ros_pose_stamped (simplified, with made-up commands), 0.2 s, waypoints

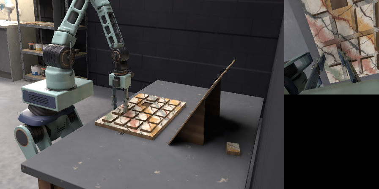R 247 188 47, 0 0 -100, 100 0 0, 50. Base. Camera 921 -981 599, -40 85 -33, 90 44 4
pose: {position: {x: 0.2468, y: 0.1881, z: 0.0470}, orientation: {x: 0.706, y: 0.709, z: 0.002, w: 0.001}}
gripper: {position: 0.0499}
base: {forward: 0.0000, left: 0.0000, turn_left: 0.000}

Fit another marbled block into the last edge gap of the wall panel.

pose: {position: {x: 0.2458, y: 0.1883, z: 0.0420}, orientation: {x: 0.706, y: 0.709, z: 0.003, w: 0.001}}
gripper: {position: 0.0451}
base: {forward: 0.0000, left: 0.0003, turn_left: 0.000}
